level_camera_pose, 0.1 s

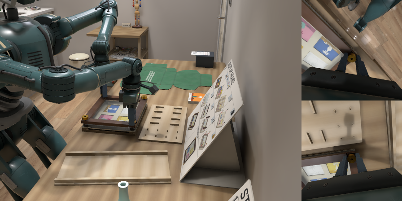R -68 528 1026, -1 100 0, -9 0 -100, 25. L -210 527 1287, 0 100 0, -40 0 92, 25. Base. Camera 588, 0 40 92, 100 0 0
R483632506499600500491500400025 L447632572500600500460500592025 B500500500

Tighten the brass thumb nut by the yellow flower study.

R483632506499600500446500416019 L448632572500600500507500600019
